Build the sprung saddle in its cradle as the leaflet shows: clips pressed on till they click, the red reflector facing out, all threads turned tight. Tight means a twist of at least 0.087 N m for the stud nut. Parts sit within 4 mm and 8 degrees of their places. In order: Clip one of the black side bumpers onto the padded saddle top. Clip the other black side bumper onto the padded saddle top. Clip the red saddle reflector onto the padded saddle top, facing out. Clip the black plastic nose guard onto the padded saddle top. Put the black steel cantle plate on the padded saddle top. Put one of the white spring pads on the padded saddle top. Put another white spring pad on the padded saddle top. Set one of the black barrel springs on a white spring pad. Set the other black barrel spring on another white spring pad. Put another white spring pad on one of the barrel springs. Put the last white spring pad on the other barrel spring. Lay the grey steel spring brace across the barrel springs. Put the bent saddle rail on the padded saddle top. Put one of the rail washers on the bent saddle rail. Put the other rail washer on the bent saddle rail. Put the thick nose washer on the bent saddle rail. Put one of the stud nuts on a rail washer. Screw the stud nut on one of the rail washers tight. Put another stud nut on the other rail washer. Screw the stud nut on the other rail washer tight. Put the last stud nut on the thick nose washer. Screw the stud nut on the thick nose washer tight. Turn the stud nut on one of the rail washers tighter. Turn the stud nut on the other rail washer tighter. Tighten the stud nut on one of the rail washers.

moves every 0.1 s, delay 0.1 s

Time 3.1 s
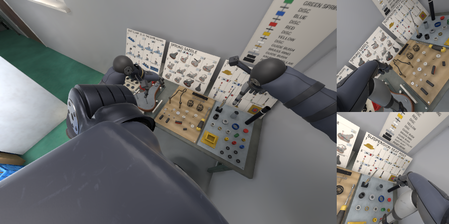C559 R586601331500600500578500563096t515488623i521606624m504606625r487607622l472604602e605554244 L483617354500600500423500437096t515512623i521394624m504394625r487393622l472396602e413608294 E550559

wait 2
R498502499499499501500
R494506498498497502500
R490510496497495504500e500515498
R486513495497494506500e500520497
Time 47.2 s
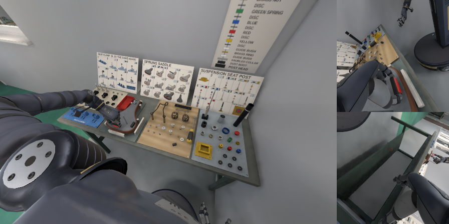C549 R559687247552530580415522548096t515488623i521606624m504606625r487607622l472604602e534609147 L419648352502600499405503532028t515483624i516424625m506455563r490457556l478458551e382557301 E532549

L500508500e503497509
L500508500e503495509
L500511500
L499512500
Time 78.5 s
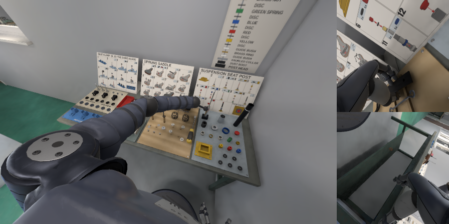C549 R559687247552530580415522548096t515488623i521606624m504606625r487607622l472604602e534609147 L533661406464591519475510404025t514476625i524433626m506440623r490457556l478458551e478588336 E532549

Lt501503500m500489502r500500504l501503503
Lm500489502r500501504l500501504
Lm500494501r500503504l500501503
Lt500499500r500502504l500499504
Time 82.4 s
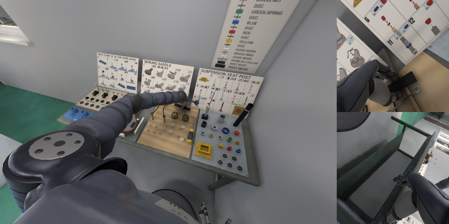C549 R559687248552530580415522548096t515488623i521606624m504606625r487607622l472604602e534609147 L532662407495600506461504408025t514477625i524438626m506436625r490460566l479461559e461588340 E532549

Lt502485497i499507498m500506498r500500497
Lr500500497l501500497
hold
Lr500500497
Lr500499497l500500498
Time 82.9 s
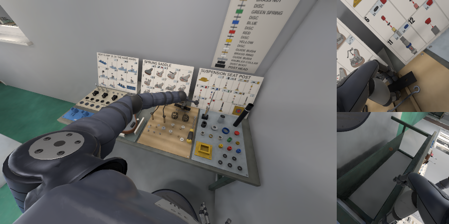C549 R559687248552530580415522548096t515488623i521606624m504606625r487607622l472604602e534609147 L532662407495600506461504408023t514476625i524438625m507437625r490460561l479461555e461588340 E532549

L499500500
L499497500
L500494501r500499498l500499499
L500490500
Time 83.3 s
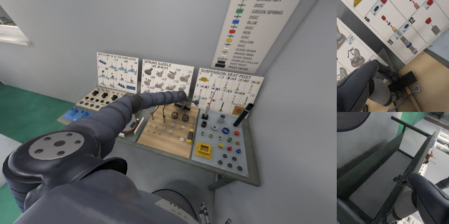C549 R559687247552530580415522547096t515488623i521606624m504606625r487607622l472604602e534609147 L532661407495600506461504408023t514476625i524438625m507436625r490459558l479461553e460588339 E532549

L500488500
L500488500r499499499l500499499
L500492500
hold
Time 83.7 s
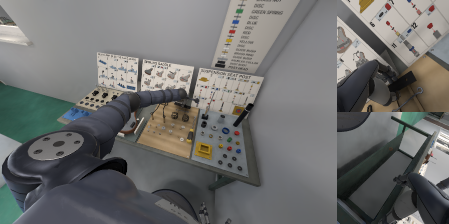C549 R559687247552530580415522547096t515488623i521606624m504606625r487607622l472604602e534609147 L532657407495600506461504408023t514476625i524438626m507436625r490458557l478459552e458586340 E532549

Lr500499499l500499499
hold
L500498500e500496502
L499492500
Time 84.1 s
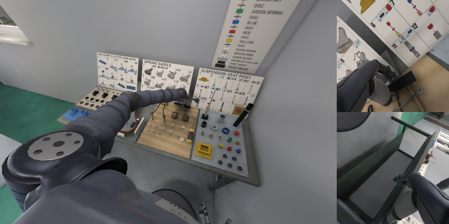C549 R559687247552530580415522548096t515488623i521606624m504606625r487607622l472604602e534609147 L532657407495600506461504408023t514476625i524438626m507436625r490457556l478458551e458585341 E532549

L496485498
L488478495
L479474492
L469473487500499501500
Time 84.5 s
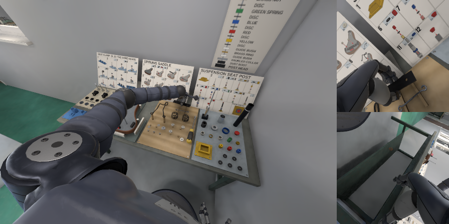C549 R559687247552530580415522547096t515488623i521606624m504606625r487607622l472604602e534609147 L527648405495600507461504408023t514475625i524438626m507436625r490457556l478458551e450581342 E532549

L461475484499498501500
L456477482499498500500e451484495
L455480481499498500500e451483491
L454483480500498501500e452484487
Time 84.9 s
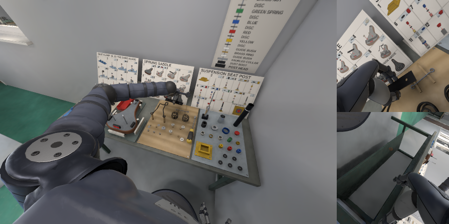C549 R559687247552530580415522548096t515488623i521606624m504606625r487607622l472604602e534609147 L512639399495600507463504407023t514475625i524438626m507436625r490457556l478458551e435577341 E532549

L453486480500498501500e454485484
L452488480499498501500e455484481
L452488480499498501500
L452489480499498500500
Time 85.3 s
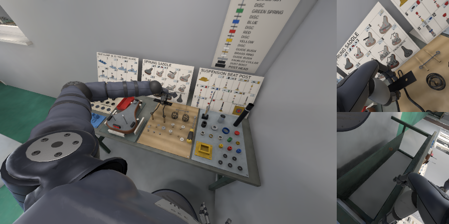C549 R559687247552530580415522548096t515488623i521606624m504606625r487607622l472604602e534609147 L491633391494600507466504406023t514475625i524438626m507436625r490457556l478458551e415570335 E532549

L452490480499497500500
L451491480
L452492480500498501500
L452493480500498501500
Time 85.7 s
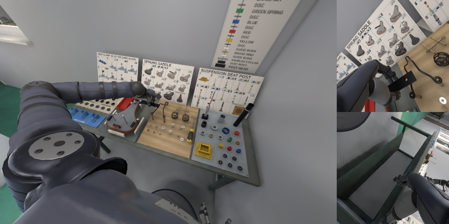C549 R559687247552530580415522547096t515488623i521606624m504606625r487607622l472604602e534609147 L468628381493600507470504405023t514475625i524438626m507436625r490457556l478458551e394559319 E532549

L452493480500498500500
L451494479499498500500
L452494479499498501500
L452495480500498501500
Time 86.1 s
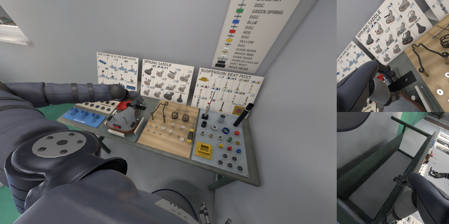C549 R559687247552530580415522547096t515488623i521606624m504606625r487607622l472604602e534609147 L450626373493600506472504404023t514475625i524438626m507436625r490457556l478458551e385551307 E532549

L453497481500498500500e485476460
L458499483e489481464
L465500485500499500500
L474502489
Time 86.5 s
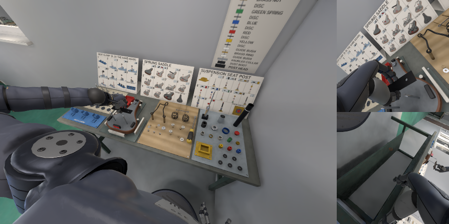C549 R559687247552530580415522548096t515488623i521606624m504606625r487607622l472604602e534609147 L429625365492600506475504403023t514475625i524438626m507436625r490457556l478458551e378539288 E532549

L482503493
L491503496t501486497i500506499m499506498
hold
hold
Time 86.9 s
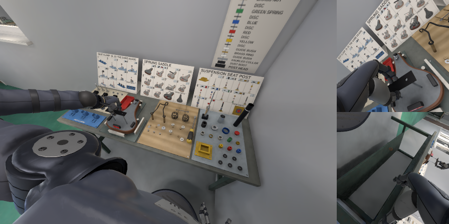C549 R559687247552530580415522548096t515488623i521606624m504606625r487607622l472604602e534609147 L424626363492600506475504403023t514475625i525437626m506436625r490457556l478458551e377537284 E532549

L500499500
hold
L500500499501499501500
L500501499502499501500
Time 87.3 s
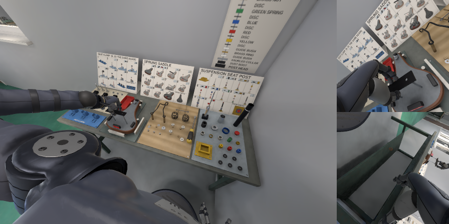C549 R559687247552530580415522548096t515488623i521606624m504606625r487607622l472604602e534609147 L424626363492599507475504403022t514474625i525437626m506438625r490457556l478458551e377537284 E532549

L501503499t501488497i498508497m500504498
L501504500
L501506500
L500507500t501495499i499503500m500502500
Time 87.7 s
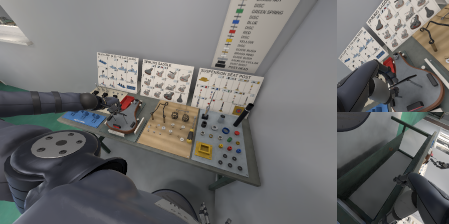C549 R559687247552530580415522548096t515488623i521606624m504606625r487607622l472604602e534609147 L424628363491599508476505403005t515463622i523444624m506441623r490457556l478458551e377538285 E532549

Lt500507502i500496502m501497502r500501502l501501502
Lt500503503i501500502m501501502r500503510l501503509
Lt500502502i501502501m500502501
Lt500497501i500505500m500504501
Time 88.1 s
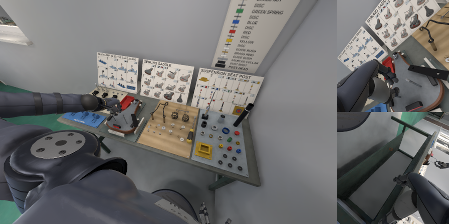C549 R559687247552530580415522548096t515488623i521606624m504606625r487607622l472604602e534609147 L424629363491599508476506403009t515467624i524444626m507442625r490460564l479461558e377539285 E532549

Lt500495500i500506500m500505500
Lt500495500m500505500
Lt500499500i500500499m500501500
L500495501t500510500i500486500m500488500
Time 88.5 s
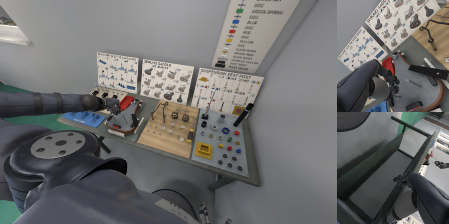C549 R559687247552530580415522548096t515488623i521606624m504606625r487607622l472604602e534609147 L424629363491599508476505403000t515462624i524449626m506447625r490460566l479461560e377539285 E532549

L501489502500502500500t500518500i500482500m500480500
L505488509498507500500i500481500
L510491519495512500500i500488500
L517498525493518499500
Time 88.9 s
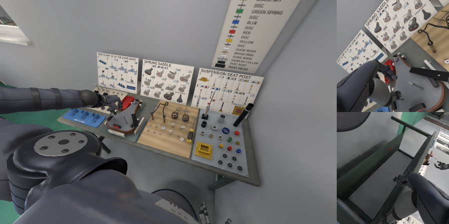C549 R559687248552530580415522548096t515488623i521606624m504606625r487607622l472604602e534609147 L426625367492600505466502406035t515478624i524429626m506428625r490460566l479461560e378536289 E532549

L523504524492522499500m500499500
L526508515492525498500
L528512502492526498500
L527516491492526498500
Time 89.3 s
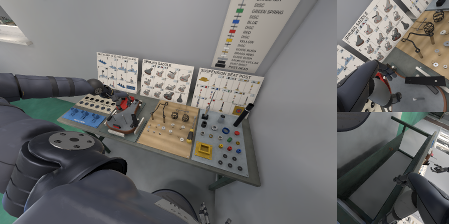C549 R559687247552530580415522548096t515488623i521606624m504606625r487607622l472604602e534609147 L437628373494600495436492423038t515480624i524427626m506427625r490460566l479461560e382540301 E532549

L525519485492526499500
L520521485493524499500
L515523487493521499500
L510522491495516499500
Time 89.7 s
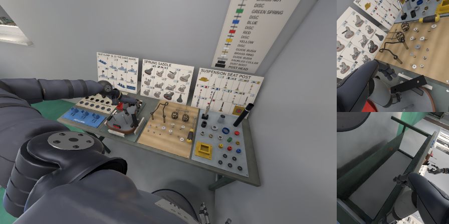C549 R559687247552530580415522548096t515488623i521606624m504606625r487607622l472604602e534609147 L446637366492599486414487451038t515480624i524427626m506427625r490460566l479461560e385549308 E532549

L505518495496511499500
L502512497498506500500
hold
L500501500500501500500
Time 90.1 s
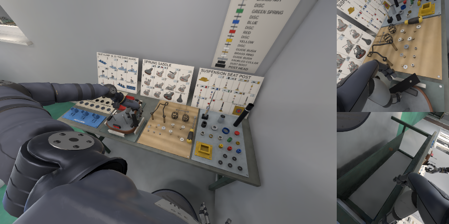C549 R559687247552530580415522547096t515488623i521606624m504606625r487607622l472604602e534609147 L447643365491598484409486462038t515480624i524427626m506427625r490460566l479461560e387553311 E532549

hold
hold
L500500500
L499504499
L498509498500499499500
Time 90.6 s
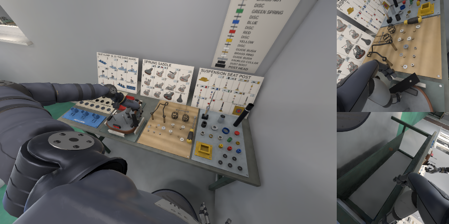C549 R559687247552530580415522547096t515488623i521606624m504606625r487607622l472604602e534609147 L447643365491598484409486462038t515480624i524427626m506427625r490460566l479461560e387554311 E532549

L499512497
L499512498
L499509499
L499506499
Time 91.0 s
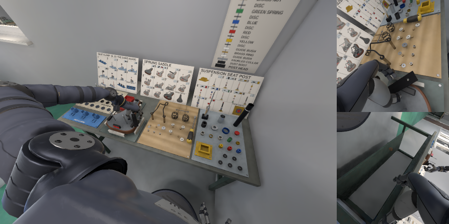C549 R559687247552530580415522548096t515488623i521606624m504606625r487607622l472604602e534609147 L446648364492598484409486461038t515480624i524427626m506427625r490460566l479461560e388555312 E532549

L500503499
hold
hold
L500500500t500495500i500506500m500504500
Li500507500m500505500
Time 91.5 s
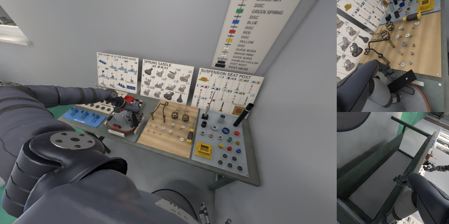C549 R559687247552530580415522548096t515488623i521606624m504606625r487607622l472604602e534609147 L446649364492598484409487461038t515480624i524427626m506427625r490460566l479461560e388555312 E532549

Lt500495500m500505500
Lt500495500i500507500m500505500
Li500507500m500505500
Lt500501500i500502500m500505500
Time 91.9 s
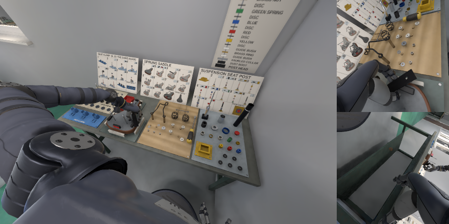C549 R559687247552530580415522548096t515488623i521606624m504606625r487607622l472604602e534609147 L446649364492598484409487461026t515474625i524434626m506433625r490460566l479461560e388555312 E532549

Lt500497499i499503499m500501499
Lt500491498i499505498m500502499r500499499l500499499
Lt501486497i499506498m500503498r500500497l501500497
Lt501486497i499506498m500504498
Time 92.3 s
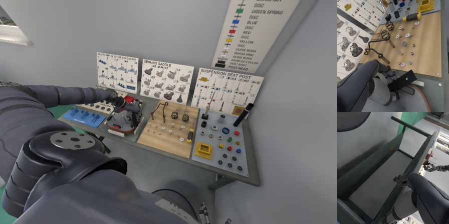C549 R559687247552530580415522548096t515488623i521606624m504606625r487607622l472604602e534609147 L446649364492598484409487461024t515475624i524436626m507434625r490460565l479461559e388555312 E532549

Li499507498m499505498r500500497l501500497
Lr500500497l501500497
hold
Lr500500497l500500498
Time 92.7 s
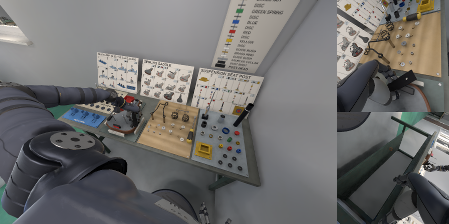C549 R559687247552530580415522548096t515488623i521606624m504606625r487607622l472604602e534609147 L446649364492598484409486461023t515474624i524436626m506434625r490460561l479461555e388555312 E532549

Lr500499497l500500498
L500499500
L500495500t502487497r500499498l500499498
L500490500
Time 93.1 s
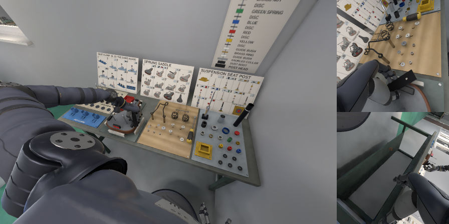C549 R559687247552530580415522548096t515488623i521606624m504606625r487607622l472604602e534609147 L446649364492598484409486461024t515474624i524436626m506434625r490459558l479461553e388555311 E532549

L500484500501498500500
L500477500502494500500r500499499l500499499
L499469499504487501500
L496463499506479501500
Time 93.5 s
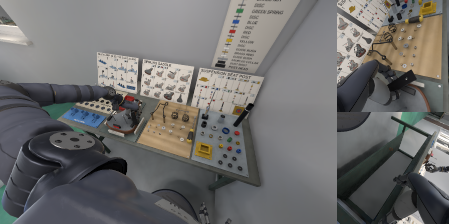C549 R559687247552530580415522547096t515488623i521606624m504606625r487607622l472604602e534609147 L446641364493599485412487455023t515474624i524436626m506434625r490459557l478460552e385549307 E532549

L492462498508474501500r499499499l500499499e488468471
L488463497508472501500
L480473497508471501500
L471484497508471501500
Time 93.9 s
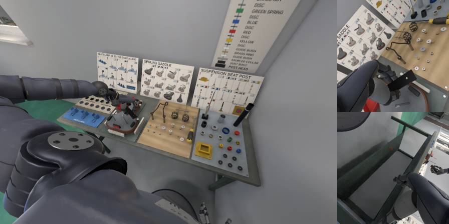C549 R559687247552530580415522548096t515488623i521606624m504606625r487607622l472604602e534609147 L442625364495600495435493424023t515474624i524436626m506434625r490458556l478458551e381535296 E532549

L467497497508473501500
L467507497507476501500
L472510498506482500500
L479507499504487500500
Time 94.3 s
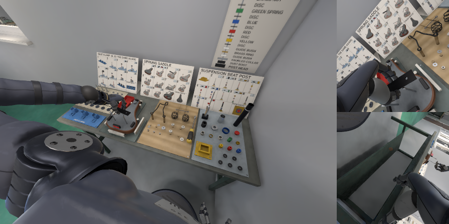C549 R559687247552530580415522548096t515488623i521606624m504606625r487607622l472604602e534609147 L428625363494600504467501405023t515474624i524436626m506434625r490458556l478458551e378533287 E532549

L487503500502493501500
hold
hold
hold
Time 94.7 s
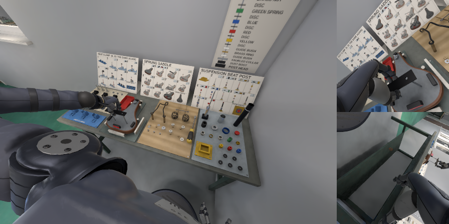C549 R559687247552530580415522547096t515488623i521606624m504606625r487607622l472604602e534609147 L424626363494600506476504403023t515474624i524436626m506434625r490458556l478458551e378534285 E532549

L500501500500500501500
L501502500500501502500
L501503499
L500505499
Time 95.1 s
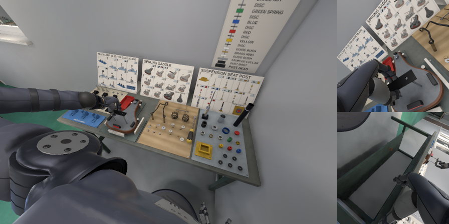C549 R559687247552530580415522548096t515488623i521606624m504606625r487607622l472604602e534609147 L424627363492599506475504403023t515474624i524436626m506434625r490458556l478458551e378535286 E532549

L500506500
L500506500
hold
hold
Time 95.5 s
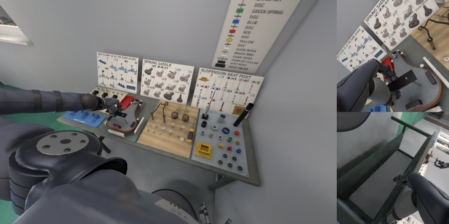C549 R559687247552530580415522548096t515488623i521606624m504606625r487607622l472604602e534609147 L424629362492599506475504403023t515474624i524436626m506434625r490458556l478458551e378536286 E532549

hold
hold
hold
L500507500
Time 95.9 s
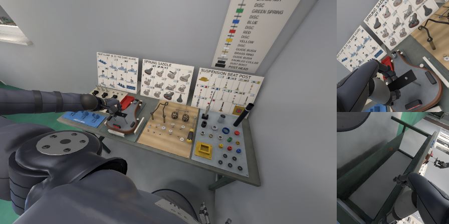C549 R559687247552530580415522548096t515488623i521606624m504606625r487607622l472604602e534609147 L424629362492599506475504403023t515474624i524436626m506434625r490458556l478458551e378536286 E532549

L500515500
L500521500
L500524500
L500525500
